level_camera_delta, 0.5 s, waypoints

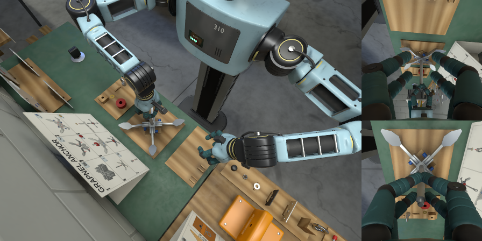R -101 643 305, 0 100 0, -64 0 -77, 0, tips 19 -5 129, 19 5 130, -19 11 131, -19 -14 131. L 112 605 156, -38 89 27, -58 0 -81, 30, tips 18 23 131, 19 -23 131, -19 -24 131, -19 23 131. Base. Camera 843, 3 92 38, 100 -3 0

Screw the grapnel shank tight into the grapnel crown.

R482500496500620500500t500521486i500466473m500464474r500536476 L500500501500501500500i500500500m500500500r500500500
